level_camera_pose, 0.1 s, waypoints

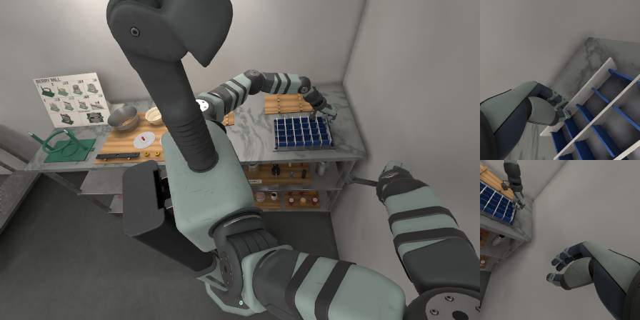R 317 560 293, 11 99 13, 63 -17 75, 14, tips 13 26 105, 20 53 106, 5 52 106, -9 34 55. L 323 809 768, 1 100 5, -100 0 4, 0, tips 13 -32 105, 20 -45 106, 5 -45 106, -8 -35 53. Base. Camera 862, -11 81 58, 99 13 0
R579640323511599513563483575014t500500500i500500500m500500500r500500500 L581702442501600505400500504000t500500500i500500500m500500500r500500500 B500500500

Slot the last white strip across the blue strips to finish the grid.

R579640323510599513563484576013t499500500m500499500r500500499 L581705442501600502400501504000t500496499i500503499m500502499r500501500
